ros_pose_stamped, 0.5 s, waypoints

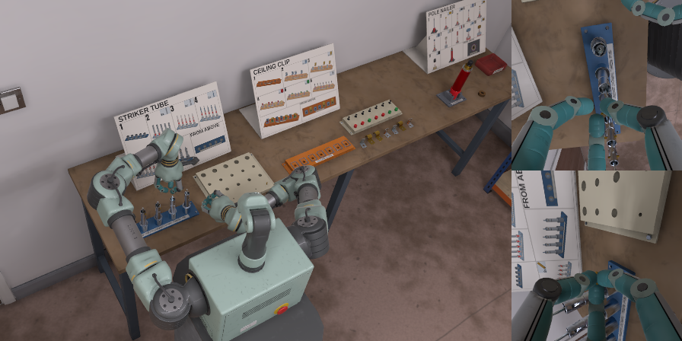R 469 -142 96, 82 0 -57, -49 50 -71, 0, tips 0 -8 146, 7 4 147, -7 4 147. L 532 -17 172, 0 0 -100, -93 -37 0, 9, tips 0 13 147, 11 -6 146, -11 -6 147. Base. Camera -476 455 1687, 48 -40 -78, -52 -85 11
right_pose: {position: {x: 0.4686, y: -0.1420, z: 0.0955}, orientation: {x: -0.444, y: 0.766, z: -0.232, w: 0.403}}
right_gripper: {position: 0.0001}
right_thumb: {thumb_x: 0.0000, thumb_y: -0.0078, thumb_z: 0.1462}
right_index: {index_x: 0.0073, index_y: 0.0043, index_z: 0.1466}
right_middle: {middle_x: -0.0071, middle_y: 0.0037, middle_z: 0.1469}
left_pose: {position: {x: 0.5317, y: -0.0167, z: 0.1716}, orientation: {x: 0.829, y: -0.560, z: 0.000, w: 0.000}}
left_gripper: {position: 0.0094}
left_thumb: {thumb_x: 0.0000, thumb_y: 0.0126, thumb_z: 0.1468}
left_index: {index_x: 0.0111, index_y: -0.0065, index_z: 0.1464}
left_middle: {middle_x: -0.0109, middle_y: -0.0064, middle_z: 0.1465}
base: {forward: 0.0000, left: 0.0000, turn_left: 0.000}

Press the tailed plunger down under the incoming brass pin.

right_pose: {position: {x: 0.4671, y: -0.0629, z: 0.1073}, orientation: {x: -0.388, y: 0.670, z: -0.317, w: 0.548}}
right_gripper: {position: 0.0000}
right_thumb: {thumb_x: 0.0000, thumb_y: -0.0040, thumb_z: 0.1443}
right_index: {index_x: 0.0022, index_y: 0.0010, index_z: 0.1436}
right_middle: {middle_x: -0.0018, middle_y: 0.0008, middle_z: 0.1442}
left_pose: {position: {x: 0.5313, y: -0.0164, z: 0.1647}, orientation: {x: 0.829, y: -0.560, z: 0.000, w: 0.000}}
left_gripper: {position: 0.0101}
left_thumb: {thumb_x: 0.0000, thumb_y: 0.0130, thumb_z: 0.1467}
left_index: {index_x: 0.0113, index_y: -0.0067, index_z: 0.1466}
left_middle: {middle_x: -0.0111, middle_y: -0.0066, middle_z: 0.1467}
